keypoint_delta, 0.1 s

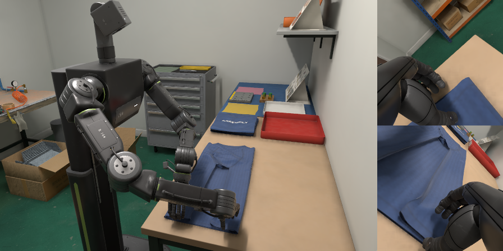R 110 663 767, 3 99 11, 31 -11 94, 39, tips 12 14 104, 18 65 105, 3 65 105, -10 65 102, -23 67 92. L -60 662 823, 3 99 11, 31 -12 94, 39, tips 12 -14 105, 18 -65 106, 3 -65 106, -11 -66 102, -24 -67 92. Base. Camera 1496, -1 37 93, 100 2 0

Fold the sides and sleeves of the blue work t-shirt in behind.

R500510502500500500500500500t500501500i500500500m500500500r500499500l500500500 L502511501501499504498500495t500500500i500500500m500500500r500500500l500500500 B500500500
